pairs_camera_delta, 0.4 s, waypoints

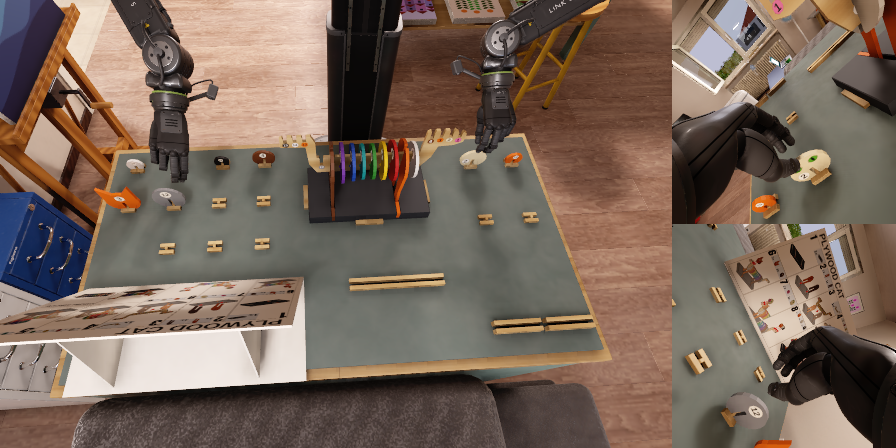R -308 -100 703, -30 69 66, 31 72 -62, 15, tips 12 25 105, 20 53 106, 6 53 105, -8 34 55, -18 33 50. L 319 -177 797, 0 62 79, -6 -79 62, 16, tips 13 -25 105, 20 -53 106, 5 -53 106, -8 -34 55, -19 -34 49. Base. Camera 710, 1 -46 -89

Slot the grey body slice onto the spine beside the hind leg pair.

R: position x=-33 y=+16 z=+24 rotation rx=-4.6 ry=+2.4 rz=+8.3 grip=+1 thumb thumb_x=+0 thumb_y=+0 thumb_z=+0 index index_x=+0 index_y=+0 index_z=+0 middle middle_x=+0 middle_y=+0 middle_z=+0 ring ring_x=+0 ring_y=+0 ring_z=+0 little little_x=+0 little_y=+0 little_z=+0 | L: position x=+0 y=+0 z=+0 grip=+1 thumb thumb_x=+0 thumb_y=-1 thumb_z=+0 middle middle_x=+0 middle_y=+0 middle_z=+0 ring ring_x=+0 ring_y=+0 ring_z=+0 little little_x=+0 little_y=+0 little_z=+0 | base forward=+0 left=+0 turn_left=+0.0
